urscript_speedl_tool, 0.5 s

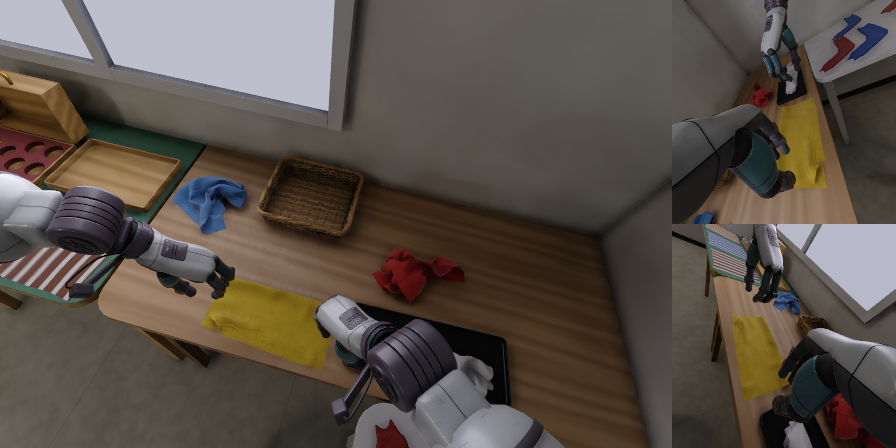R 45 645 181, 1 100 -1, -51 1 86, 31, tips 21 32 153, 30 84 155, 6 84 155. L -232 653 282, 0 100 0, -100 0 -9, 31, tips 21 -33 153, 30 -83 154, 6 -84 155. Base. Camera 777, 6 81 58, 100 -7 0

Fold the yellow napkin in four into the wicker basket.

speedl(in_tool([0.000, 0.000, 0.000, 0.00, 0.00, 0.00]), a=5) # right
rq_move(188) # right
set_thumb([0.000, 0.000, 0.000]) # right
set_index([0.000, 0.000, 0.000]) # right
set_middle([0.000, 0.000, 0.000]) # right
speedl(in_tool([0.024, -0.117, 0.033, 0.00, 0.00, 0.34]), a=5) # left
rq_move(128) # left
set_thumb([0.000, 0.030, 0.000]) # left
set_index([0.000, -0.029, 0.000]) # left
set_middle([0.000, -0.029, 0.000]) # left
set_base([0.000, 0.000, 0.000])
